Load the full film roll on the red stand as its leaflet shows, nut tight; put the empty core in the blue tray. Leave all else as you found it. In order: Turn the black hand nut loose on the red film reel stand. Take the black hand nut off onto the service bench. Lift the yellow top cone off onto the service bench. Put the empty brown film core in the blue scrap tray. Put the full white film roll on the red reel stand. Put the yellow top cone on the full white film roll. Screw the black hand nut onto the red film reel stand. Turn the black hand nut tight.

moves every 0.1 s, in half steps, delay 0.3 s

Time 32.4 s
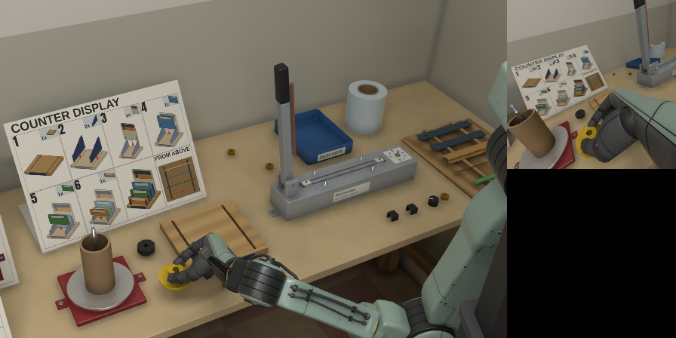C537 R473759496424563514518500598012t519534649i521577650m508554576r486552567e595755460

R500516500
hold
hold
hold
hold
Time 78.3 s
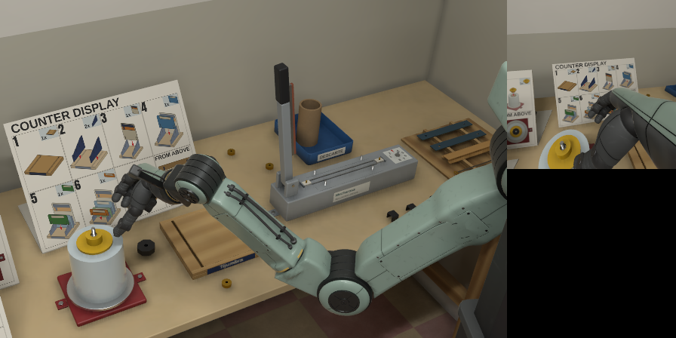C537 R446730510444583491484500599068t520510649i531598650m508597650r486549580e554735474

R489520530509472479500t500501500i500498500m500499500
R488524529509472479500t500507499i500495499m499496499r500500498
R489530527512472480500t500501500i500499500m499500500r500499500
R495536528513472481500i500501500m500501500
R501544526513472481500r500500501
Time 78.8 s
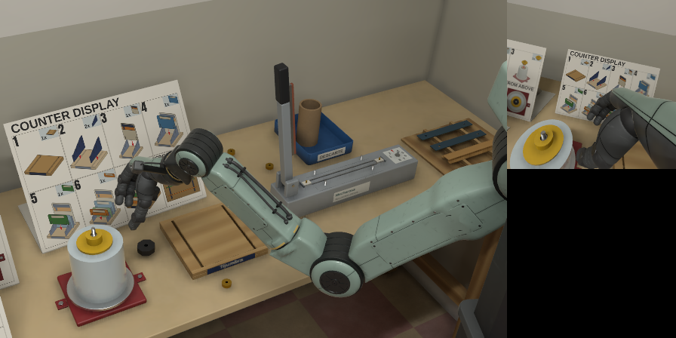C537 R446735518467593484457500590057t520517649i531594650m509594650r486549580e550730481

R508550525514474483500
R512556524516474481500
R515558521516476484500
R518558519515478487500
R516550513511484491500
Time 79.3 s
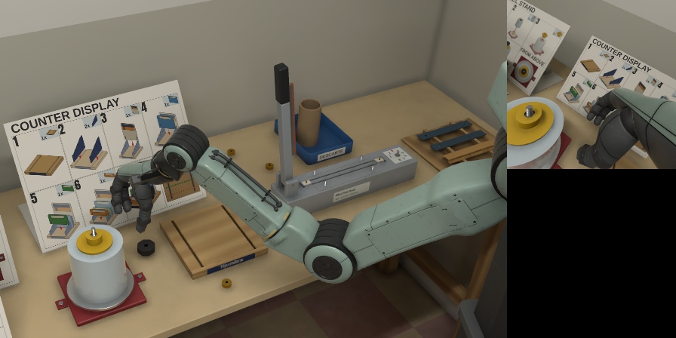C537 R447748526489599490435500576056t520518649i531594650m508594650r486548580e550729485

R511538509506492495500
R504520505504496499500
R503508500
R502500499500500500500
hold
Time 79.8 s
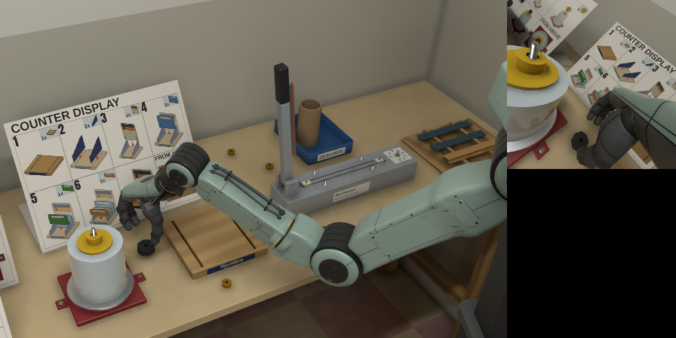C537 R451761530500600500424500565056t520518649i531594650m508594650r486548580e553732485

hold
hold
hold
R500512500500504500500
R501526502502506499500
R501534502
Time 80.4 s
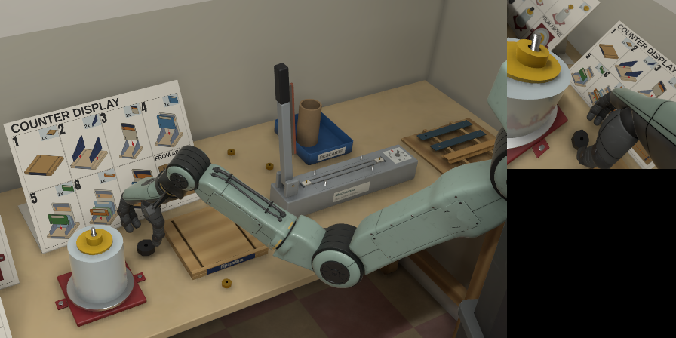C537 R451761530500600500424500565056t520518649i531594650m508594650r486548580e553732485

R498536501
R500534500
R500526500
R502514499
hold
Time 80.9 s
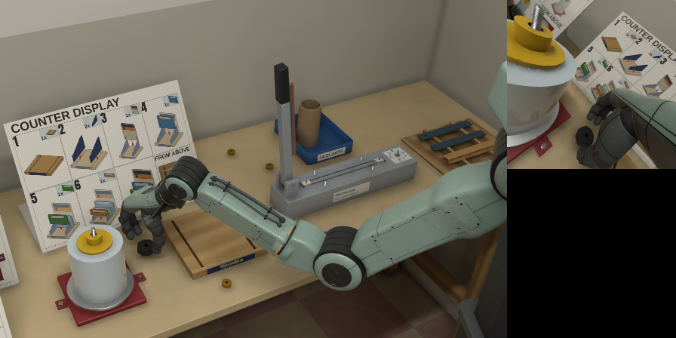C537 R451769530500600500425500567056t520518649i531594650m508594650r486548580e555733484

hold
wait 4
Rt500504500i500497500m500497500
Rt500506500i500495500m500495500
Ri500495500
Rt500505500i500495500m500495500
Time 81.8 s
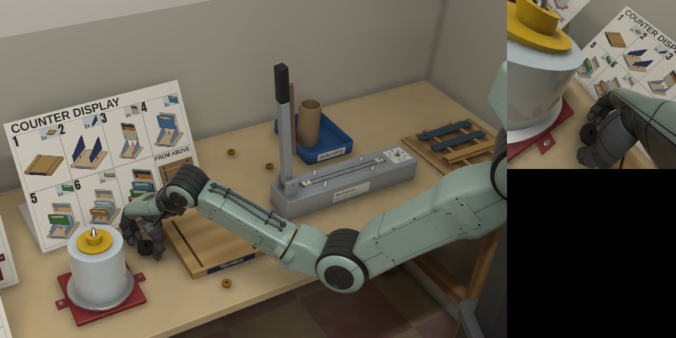C537 R451772530500600501425500567055t520519649i531593650m508593650r486548580e555734484

Rt500504500i500495500m500495500
Rt500504500i500495500
Rt500504500i500495500m500495500
Rt500504500i500495500m500495500
Rt500505500i500495500
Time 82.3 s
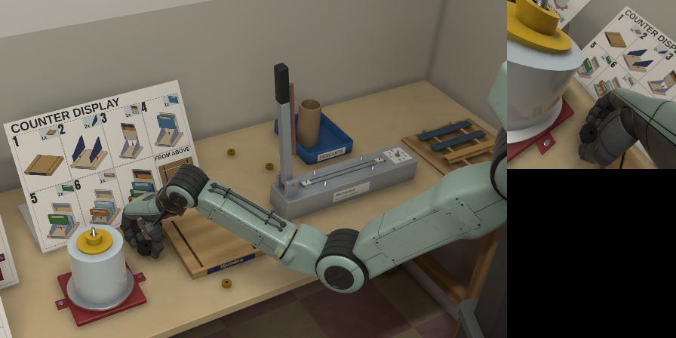C537 R451772530500600501425500567039t520526649i531585650m508585650r486548580e555734484

Rt500505499i500498500m500498500
Rt501517496i499493498m500494498r500500497
Rt502528491i498488496m499488495r500500496
R500488500t502530490i498486495m499486494
R500464500t502530490i498484495m499484494r500500497
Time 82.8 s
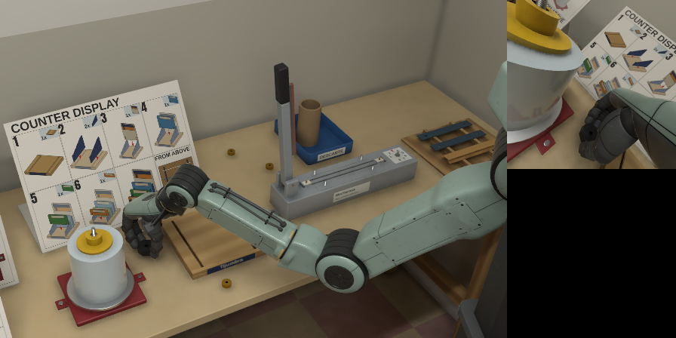C537 R451772530500600501425500567034t520529649i531581650m508583650r486548579e555734484

R498436501t501526492i498486496m500485495r500500497
R498414501t500520495i499490498m500488496r500500497
R487402500500498500500t501521494i499490498m500487496r500501497
R467404499499494498500t501525493i498488497m500486495r500501497
R448408494499488498500t501523493i498489497r500501497
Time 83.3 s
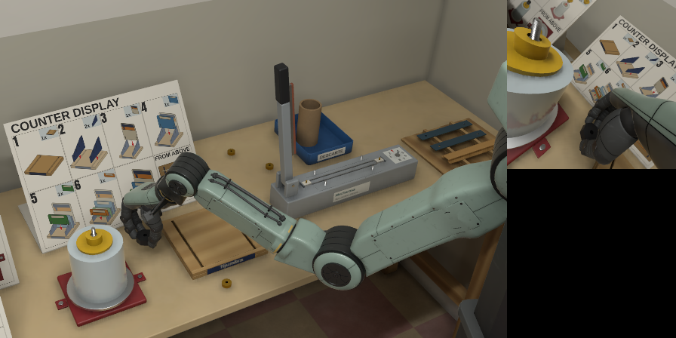C537 R451759530500600501425499567030t520531648i531580649m507583650r486548573e552731485

R440416485500484500500t500520495i498491498m501488496r500501497
R442424468500480500500r500501497
R449432446500472500500r500501498
R459436430500468500500
R465436425498468501500r500501499
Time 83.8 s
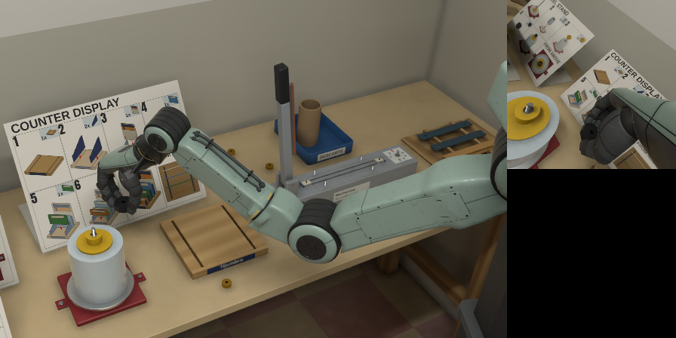C537 R438735527501600500418500557030t520531648i531579650m508583650r486550569e538716488

R475442424498470501500
R492454426500472500500t501524493i498490497m499487495
R503474435500478500500t501523494m499488496
R507494455498486501500
R505506475497492500500t501526492i499489496m500486495
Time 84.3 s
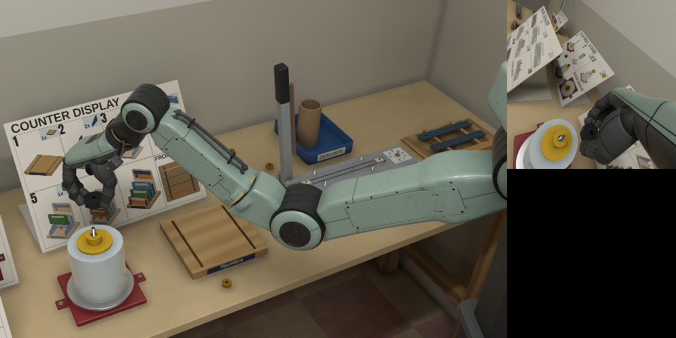C537 R430719506501600501405500531031t520531649i531579650m508582650r486551567e531707483

Rt501521494i499491497m501489496
R500500500
hold
hold
hold
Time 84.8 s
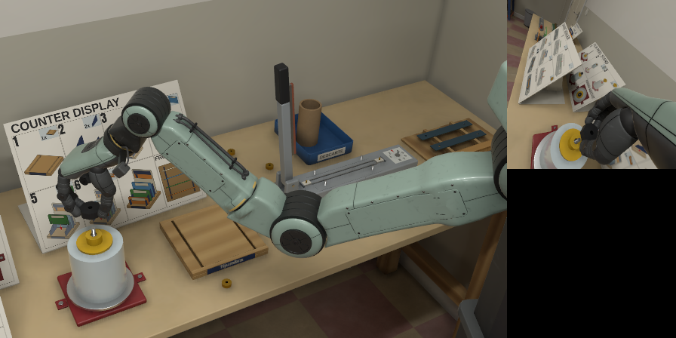C537 R431719500501600500403500524031t520531649i531579649m508582650r486552567e531709481

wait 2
R502506499501500502500
R502512496504500502500
R502520496
R500524497
R502524499
R500522500
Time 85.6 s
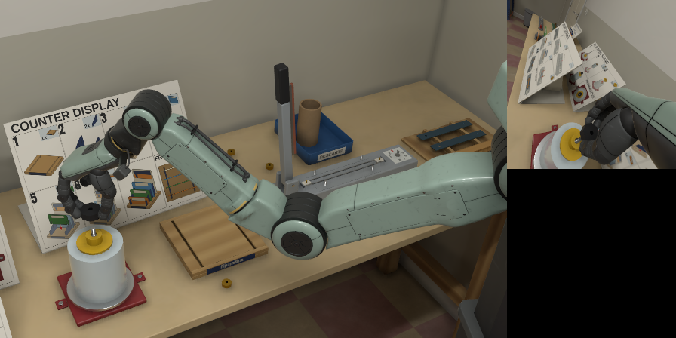C537 R431721499500600502403499524031t520531649i531579649m508582650r486552567e532711480

R500518500
R500514500
hold
hold
hold
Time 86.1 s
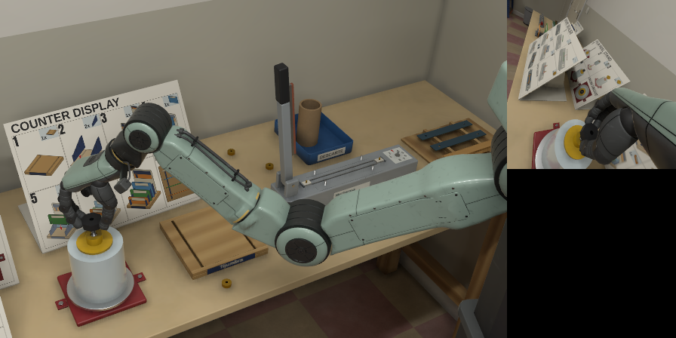C537 R431727499500600502403499524031t520531649i531579649m508582650r486552567e534713479

R502504499
R502510499
R500512500
R501510502501502502500
R501506502501514502500
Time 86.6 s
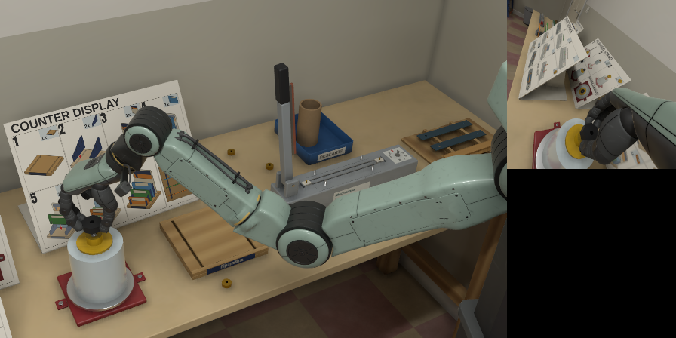C537 R431729499500600502403499524031t520531649i531579649m508582650r486552567e535714479

R500502500500530500500t502524493i498490497m499487495
R500504500500540500500t502527492i498488497m499485495
R500504500500546500500t502530491i498487497m499484494
R502502499500550500500
R500504500500552500500
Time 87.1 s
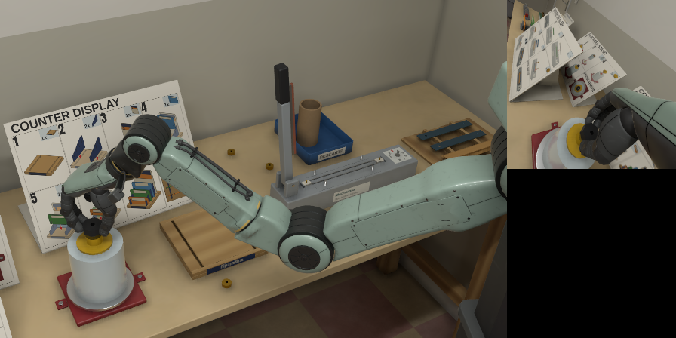C537 R431730499499600502409498542031t520531648i531579649m508582649r486552567e535715476

R500504500500554500500
R503504500500554500500
R502504499500552500500
R502504499502548499500
R503502500502544499500
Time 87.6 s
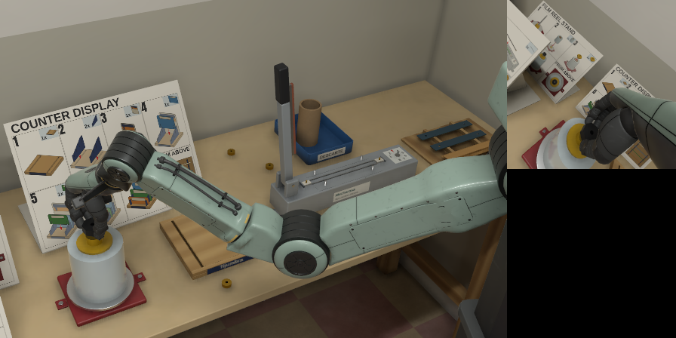C537 R431730499499600501440498580030t520532649i531579650m508582649r486552567e530710469

R503502500500536500500
R504502499500520500500
hold
R503502497502502499500
hold
